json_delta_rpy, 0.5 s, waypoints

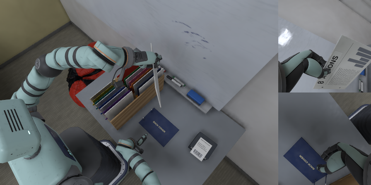R 429 -193 832, 94 2 -34, -34 -1 -94, 22, tips 13 22 105, 18 56 105, 4 57 105. L 565 -129 1374, 42 5 -90, -77 56 -33, 0, tips 12 -33 104, 18 -44 105, 3 -46 104. Base. Camera 308 -381 1872, 26 37 -89, 73 -68 -8

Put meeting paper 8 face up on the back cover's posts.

{"right": {"position": {"x": -0.3, "y": -0.4, "z": 0.1}, "grip": 0.27, "thumb": {"thumb_x": 0.0, "thumb_y": 0.5, "thumb_z": -0.5}, "index": {"index_x": 0.0, "index_y": 0.3, "index_z": 0.5}, "middle": {"middle_x": 0.0, "middle_y": 0.1, "middle_z": 0.0}}, "left": {"position": {"x": -0.1, "y": -3.0, "z": 8.9}, "rotation": {"roll": -6.4, "pitch": -6.0, "yaw": 2.1}, "thumb": {"thumb_x": 2.8, "thumb_y": -17.0, "thumb_z": -7.0}, "index": {"index_x": -1.4, "index_y": 10.5, "index_z": -4.8}, "middle": {"middle_x": 0.5, "middle_y": 3.9, "middle_z": -1.3}}}
